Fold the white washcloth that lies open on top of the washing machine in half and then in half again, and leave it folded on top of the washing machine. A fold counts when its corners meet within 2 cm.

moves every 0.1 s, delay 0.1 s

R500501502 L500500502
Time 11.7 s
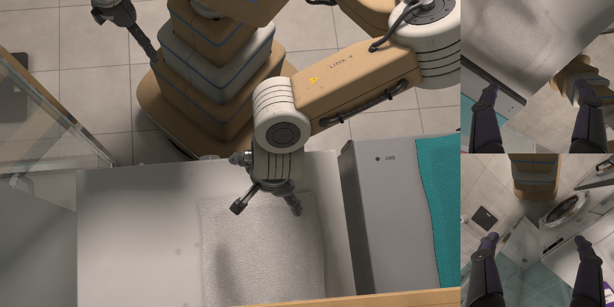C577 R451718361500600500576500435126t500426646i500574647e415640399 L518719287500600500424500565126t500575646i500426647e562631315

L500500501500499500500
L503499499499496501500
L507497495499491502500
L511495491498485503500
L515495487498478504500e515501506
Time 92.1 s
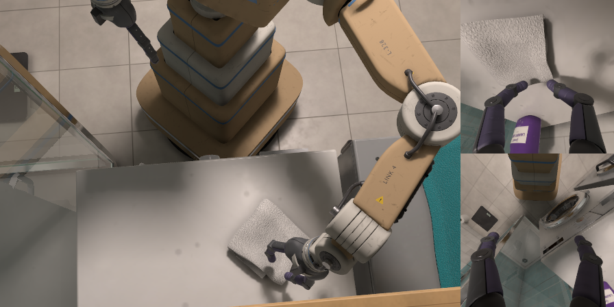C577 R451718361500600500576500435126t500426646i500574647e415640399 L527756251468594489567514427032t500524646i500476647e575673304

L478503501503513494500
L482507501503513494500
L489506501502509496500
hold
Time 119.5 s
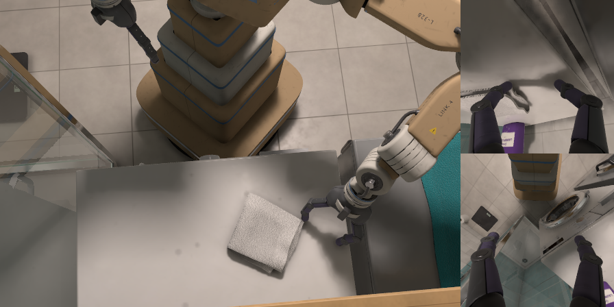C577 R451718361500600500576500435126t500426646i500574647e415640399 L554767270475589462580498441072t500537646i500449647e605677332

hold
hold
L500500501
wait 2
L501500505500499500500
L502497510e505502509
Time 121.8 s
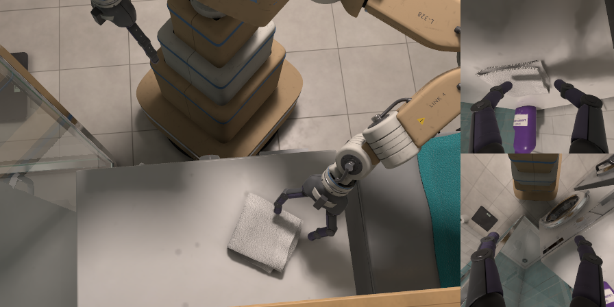C577 R451718361500600500576500435126t500426646i500574647e415640399 L538759273464583457578502438072t500537646i500449647e604675331

Le496489496
Le495489494
hold
Le496489496
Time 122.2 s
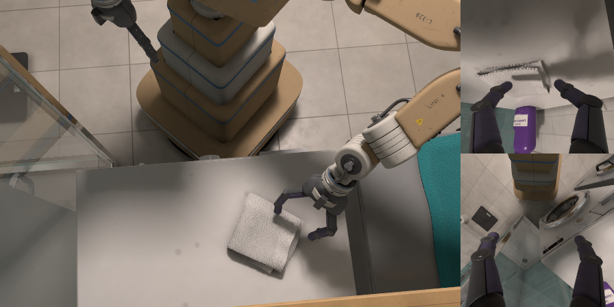C577 R451718361500600500576500435126t500426646i500574647e415640399 L538760273464583457578502438072t500537646i500449647e603671328

Le495489495
Le494488494
Le495489495
Le495489495
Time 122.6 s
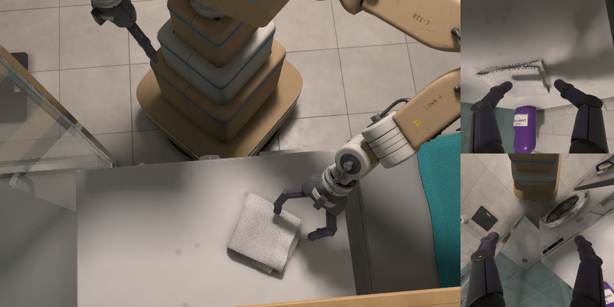C577 R451718361500600500576500435126t500426646i500574647e415640399 L538759273464583457578502438072t500537646i500449647e601666326

Le493489494
L500497501t500515500e493488495
L498486499501501499500t500527500i500488500e497486500
L497472495503501497500t500534500i500478500e497484502
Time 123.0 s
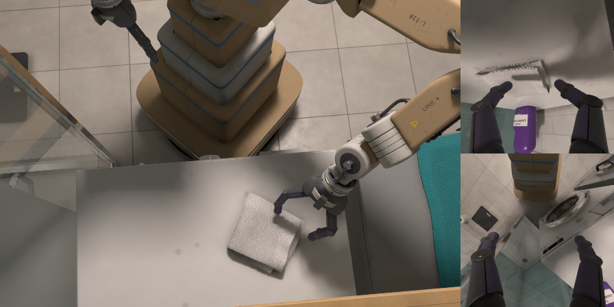C577 R451718361500600500576500435126t500426646i500574647e415640399 L538759273464583457578502438075t500540646i500449647e598662324

L496459492504501496500t500525500i500480500e499483505
L495452491505502495500t500511499e498485504
L495449491505502494500t500503500e495485500
L496451491505501494500e490483496
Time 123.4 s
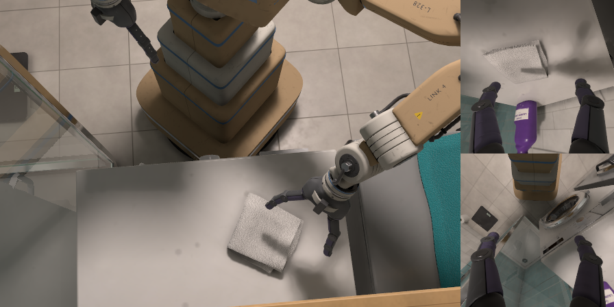C577 R451718361500600500576500435126t500426646i500574647e415640399 L536744270467586462577501436126t500575646i500427647e597655325

L496460493505501496500e489484495
L496470496504501497500
L498483498t500499500
hold
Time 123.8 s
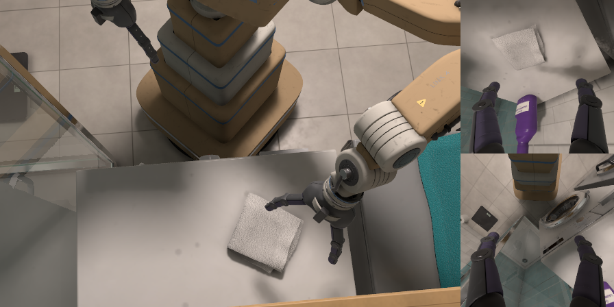C577 R451718361500600500576500435126t500426646i500574647e415640399 L535727266473591469576501435126t500575646i500426647e593648324

hold
hold
hold
hold
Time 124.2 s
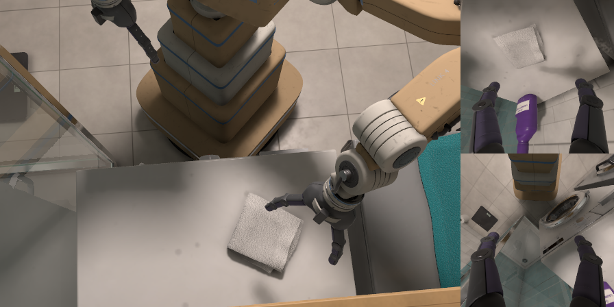C577 R451718361500600500576500435126t500426646i500574647e415640399 L535725266473591469576501435126t500574646i500426647e593648324

hold
hold
hold
hold
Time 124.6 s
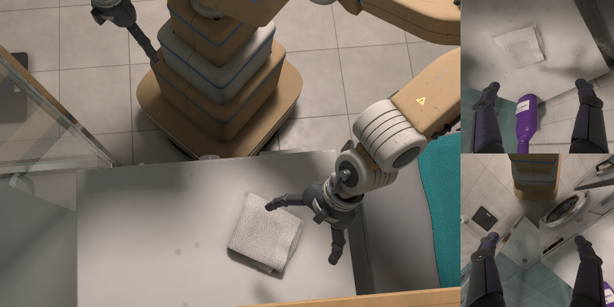C577 R451718361500600500576500435126t500426646i500574647e415640399 L535725266473591469576501435126t500574646i500426647e593648324

done
